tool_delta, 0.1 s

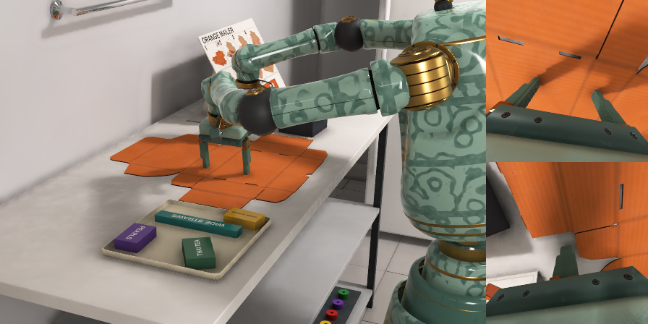R 19 609 1937, 0 100 6, -40 6 -92, 0. L -36 616 1665, 7 98 17, -92 0 39, 100. Base. Camera 632, 0 34 94, 100 -1 0

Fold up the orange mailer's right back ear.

R498498514500500500501 L503500514499500500499
